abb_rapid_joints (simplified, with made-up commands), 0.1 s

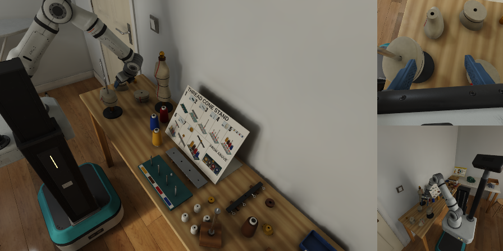R joints 107 37 105 35 65 35, 37 -472 186, 59 15 -79, 26 -97 0, 80. Torso joints 532. Base. Camera -1047 -66 919, 55 -47 -69, -61 -79 5
MoveAbsJ [106.9,36.7,104.9,34.8,64.8,35.5], v10, fine, tool0;
g_MoveTo 80.4;
Set_torso [531.7];
Set_base [0.0,0.0,0.0];

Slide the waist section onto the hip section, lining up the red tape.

MoveAbsJ [100.9,41.0,98.0,33.8,66.9,37.0], v400, fine, tool0;
Set_base [0.1,0.0,0.0];
